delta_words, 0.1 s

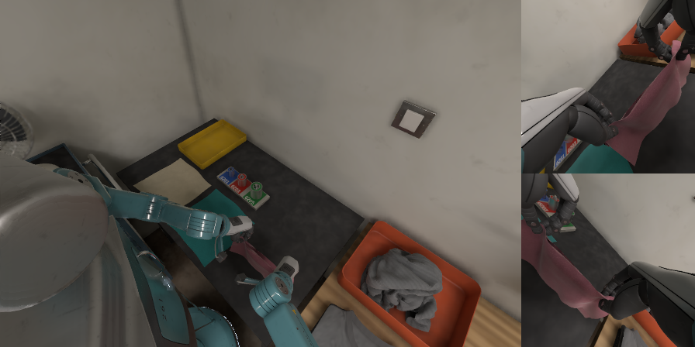R 75 756 230, 0 100 0, 59 0 81, 0, tips 16 42 122, 21 57 124, 4 58 124. L -54 755 356, 0 100 0, -79 0 -62, 0, tips 17 -41 123, 21 -56 125, 4 -55 124. Base. Camera 903, 1 76 65, 100 -1 0

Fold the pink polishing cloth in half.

R right 2 away 2 close 1t500505498i500495498m500499500 L right 2 away 2 tipaway 0t500494498i500505498m500502499 B500500500
